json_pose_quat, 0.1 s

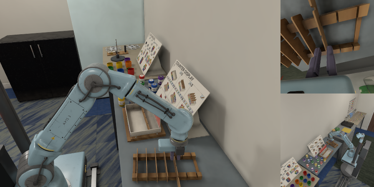R 597 -15 70, 0 0 -100, 98 -18 0, 15. Base. Camera 384 -496 694, 13 84 -52, 98 -17 -4
{"arm": {"position": [0.597, -0.015, 0.070], "rotation": [0.000, -0.767, -0.641, 0.002], "gripper": 0.015}, "base": [0.000, 0.000, 0.000]}

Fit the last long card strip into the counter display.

{"arm": {"position": [0.595, -0.014, 0.056], "rotation": [0.001, -0.768, -0.641, 0.002]}}
